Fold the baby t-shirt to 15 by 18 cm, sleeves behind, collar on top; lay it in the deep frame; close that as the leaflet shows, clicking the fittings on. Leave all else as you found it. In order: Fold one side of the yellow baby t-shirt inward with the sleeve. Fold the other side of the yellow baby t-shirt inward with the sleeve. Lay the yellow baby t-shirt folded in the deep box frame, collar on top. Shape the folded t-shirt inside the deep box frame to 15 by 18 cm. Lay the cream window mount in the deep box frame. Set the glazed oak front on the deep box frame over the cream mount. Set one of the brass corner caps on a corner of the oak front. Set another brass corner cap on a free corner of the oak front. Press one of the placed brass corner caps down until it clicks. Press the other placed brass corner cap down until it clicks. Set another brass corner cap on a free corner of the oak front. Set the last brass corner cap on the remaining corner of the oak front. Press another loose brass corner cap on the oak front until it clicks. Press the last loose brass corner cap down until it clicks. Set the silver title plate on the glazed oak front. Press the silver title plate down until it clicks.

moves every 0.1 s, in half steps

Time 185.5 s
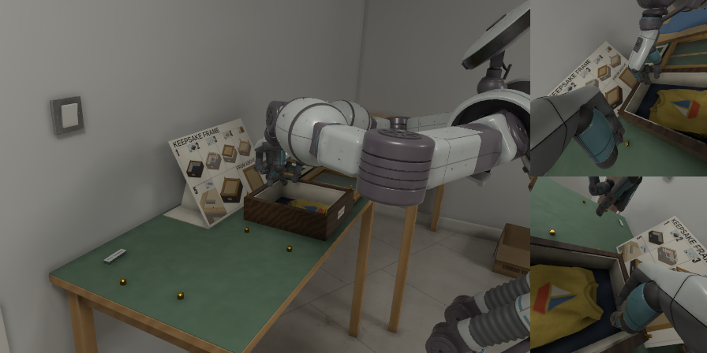C520 R526631613507599513407511464006t521539653i524577654m509555592e637603679 L507614556500600500544500410000t530446600i526441653m509445593e555556424

R502474506493520505500
R502474510493520505500
R505474514493522505500
R505476518493522505500
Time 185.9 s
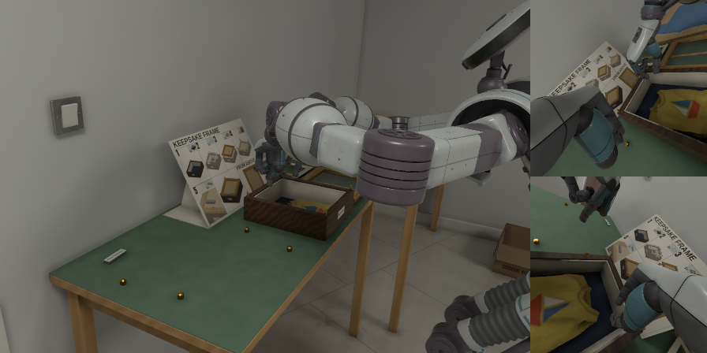C520 R527625615505600507403506477006t521539653i524577654m509555592e639603680 L507614556500600500544500410000t530446600i526441653m509445593e555556424

R507476520493522505500
R507478524493520505500
R508480526495520506500
R507482524495520506500
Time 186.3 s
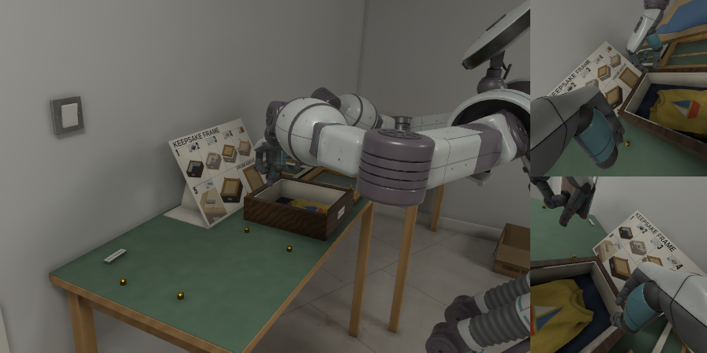C520 R528621619502600502400502492006t521539653i524577654m509555592e642604682 L507614556500600500544500410000t530446600i526441653m509445593e556556424

R506488515495514503500
hold
hold
hold
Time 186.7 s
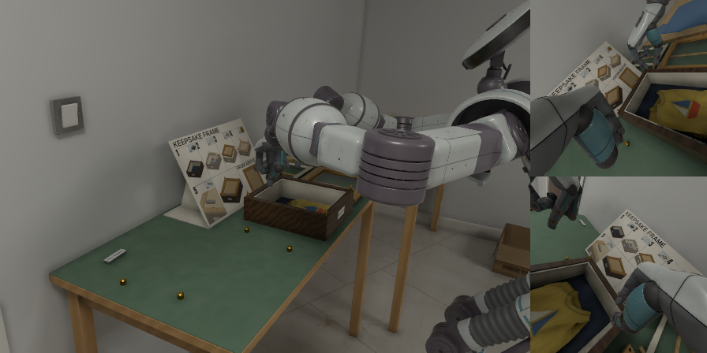C520 R529619621500600500400500498006t521539653i524577654m509555592e644604683 L507614556500600500544500410000t530446600i526441653m509445593e555556424

R500500500
hold
hold
R506506491502502499500t500503500i500498500 L509506516498496501500
R513512481502504499500t500504500i500497500 L517510532498492501500
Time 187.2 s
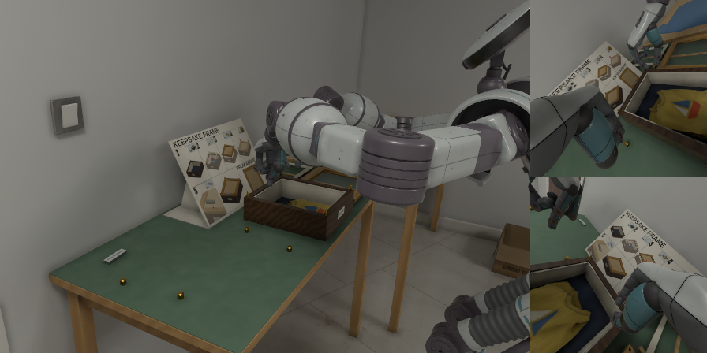C520 R529620620500600500400500498006t521540653i524576655m509555592e644604683 L507615557500600500545500411000t530446600i526441653m509445593e555554425

R519518475503506500500t500504500i500497500e499506498 L523514540497490502500
R518520477503508500500t500504500i501496500 L523514540497490502500
R518520477502506499500t500504500 L524518537497490502500
R517520478502506499500t500504500i501496500 L523518535497490502500
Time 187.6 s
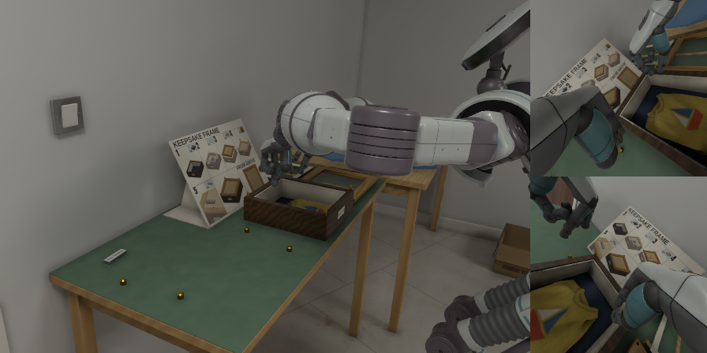C520 R533623616501600502400501503000t522545653i524572655m509555592e644606682 L512618564498600497551498414000t530446600i526441653m509445593e550545432

R518524477502506499500t500504500i500496500 L523522533497488502500e476468542
R517524478502506499500t500504500 L522522531497488502500
R519524479502506499500t500504500i500496500 L522524531497490502500
R519526479502508499500t499504500i500496500 L522524531495490503500
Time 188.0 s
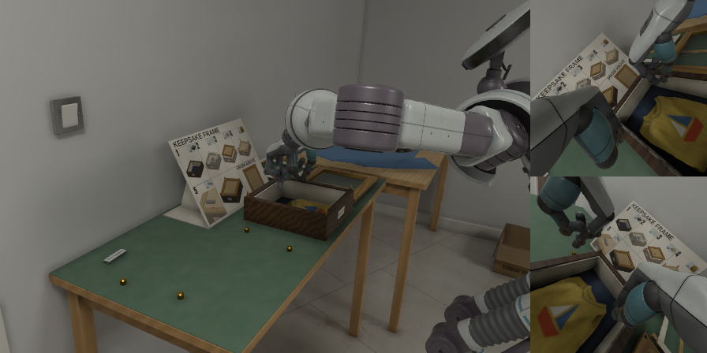C520 R536628611501600503400501507000t522549653i525568655m509555592e644609681 L516622571497600494558497419000t530446600i526441653m509445593e545538441

R521530478502508499500t500503499i501496499 L525526532495490503500
R521532478502508499500t502518493i503482493m500499498 L526528530495490506500
R519532482503508498500t501514495i502487495m500499496 L523532525495490506500
R514532485502508499500t501505499i501495499 L518534519493490505500
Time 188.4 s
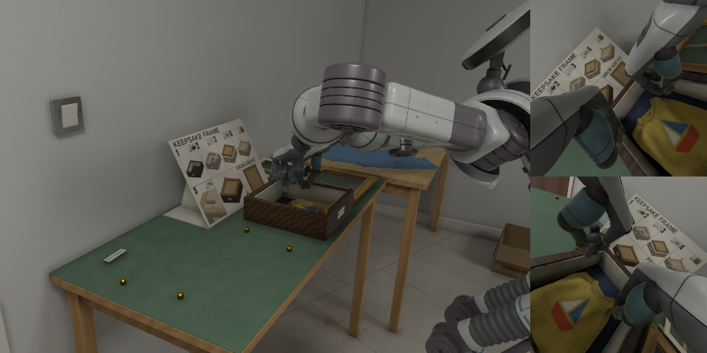C520 R540634607502600504401502513000t521551653i525566655m509554591e644613679 L521628576494599490564496423000t530446600i526441653m509445593e540532452

R509528491t500502499i500498499m500500496 L510536510
R502526496i501498499m500500496e504508499 L504538502
R500524500m500500496 L499542498
R500524500m500501497 L499544498
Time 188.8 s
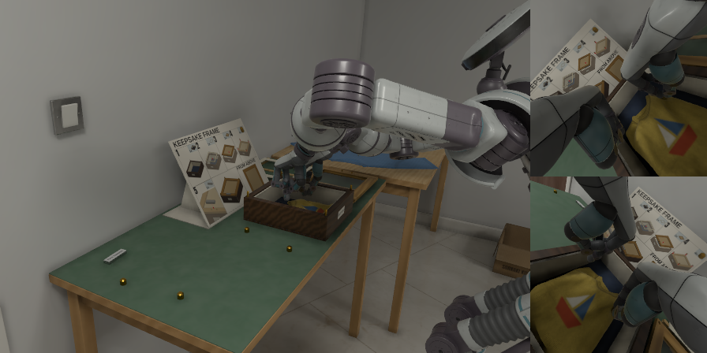C520 R541640606502600504401502515000t521550653i525567655m509554585e645616679 L522636578494599488566495425000t530446600i526441653m509445593e537532458

R500522500m500501499 L500546500
R500520500 L500546500
Rm500500501 L500530500
Rt502518493i503482493 L500512500
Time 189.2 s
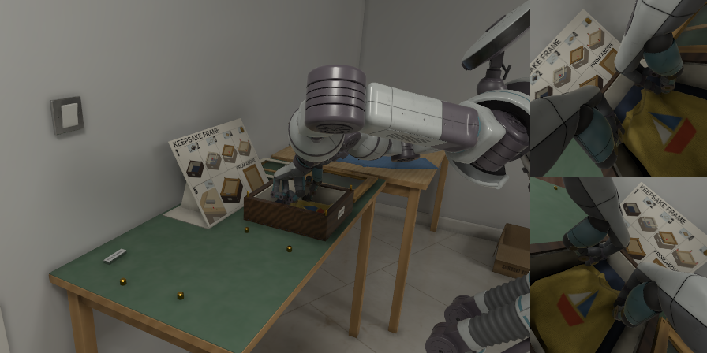C520 R542644606503600504401502515000t521550653i525567655m509555584e647618678 L522644577494599488566495425000t530446600i526441653m509445593e535536461

Rt504533485i506467484
Rt506542478i508459476m500500497
Ri507459476m500500496
R500504500i508460476
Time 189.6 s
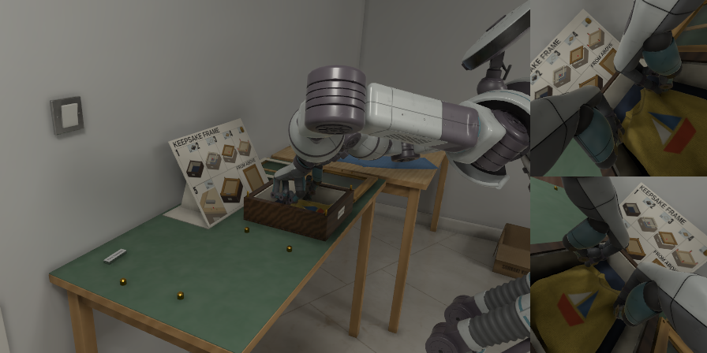C520 R542644606502600504401502515000t519554652i525565654m509555583e646618678 L522644577494599488566495425000t530446600i526441653m509445593e535536461

R500508500m500501497
R500512500
R500512500503500500500m500501498
R500512500
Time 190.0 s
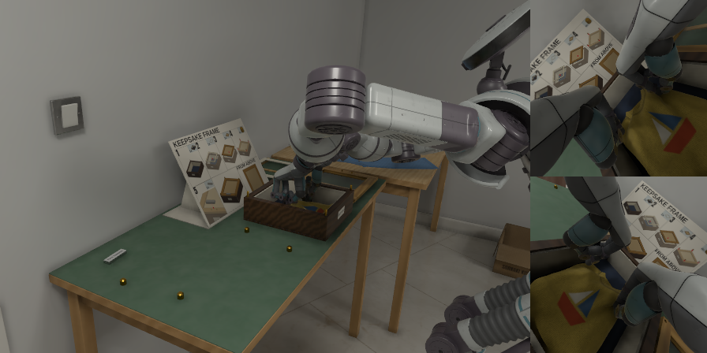C520 R541646606502600505401502515000t519554652i525565654m509556580e647619678 L522644578494599488566495425000t530446600i526441653m509445593e535536461

R502512499
R502512499
R500512500
R500512500
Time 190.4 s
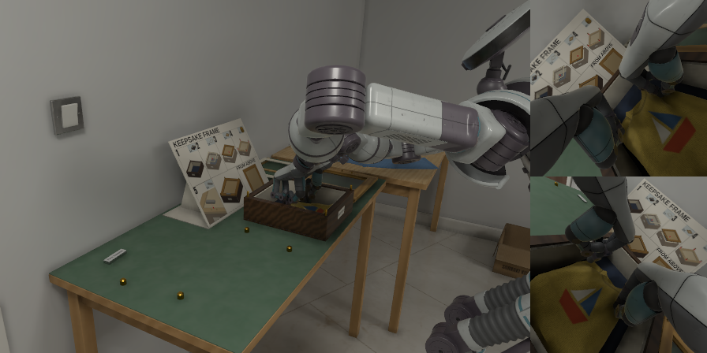C520 R542648606502600505401501515000t519554652i525565654m509556579e647620678 L522644578494599488566495425000t530446600i526441653m509445593e535536461

R500514500
R500514500
R500512500
R500500500
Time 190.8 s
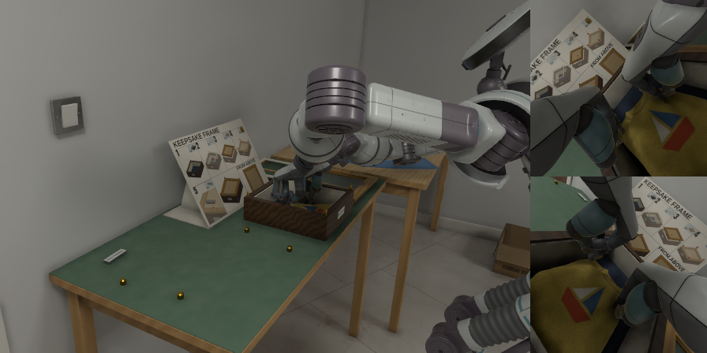C520 R542650606502600505401501515000t519553652i525564654m509556579e648621677 L522644577494599488566495425000t530446600i526441653m509445593e535536461

hold
hold
R500502500
hold
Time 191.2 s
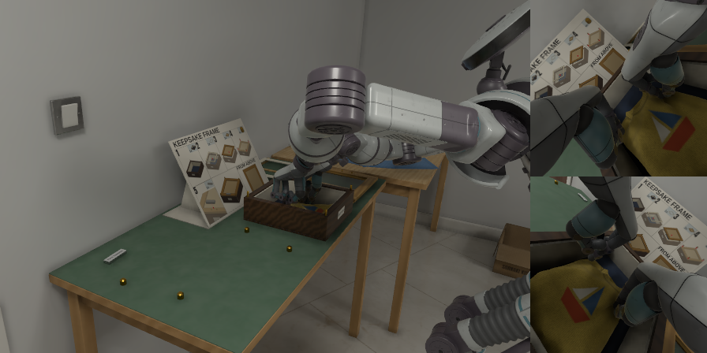C520 R542649606502600505401501515000t519554652i525565654m509556579e648621677 L522644578494599488566495425000t530446600i526441653m509445593e535536461

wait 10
L500504500
L500510500
L500512500
L500512500
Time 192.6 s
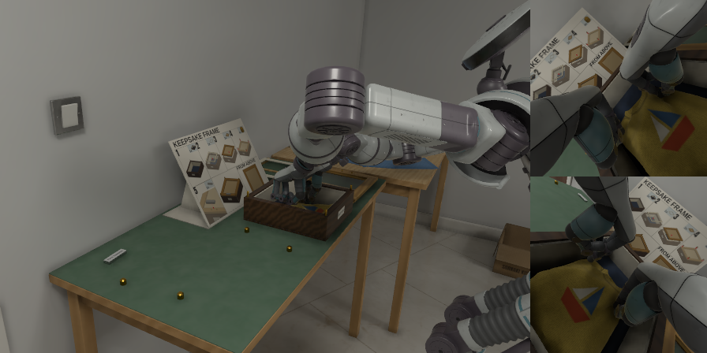C520 R542649606502600505401501515000t519554652i525565654m509556579e648621677 L522646577494599488566495425000t530446600i526441653m509445593e534536461

R500502500 L500510500
L500512500
L498512501
L498512501
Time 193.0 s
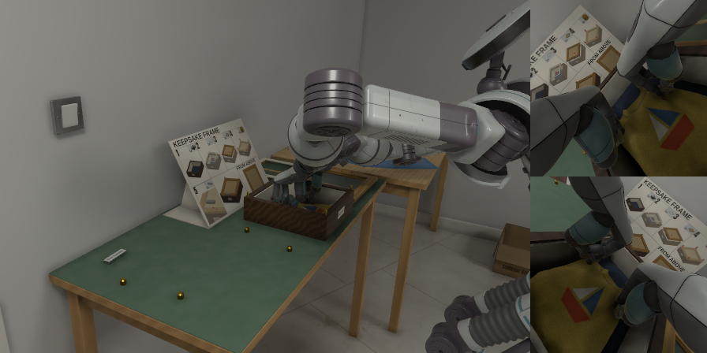C520 R542649606502600505401501515000t519554652i525565654m509556579e648621677 L522648577494599488566495425000t530446600i526441653m509445593e534537462

L500510500
L499510498
L499512498
L500512500
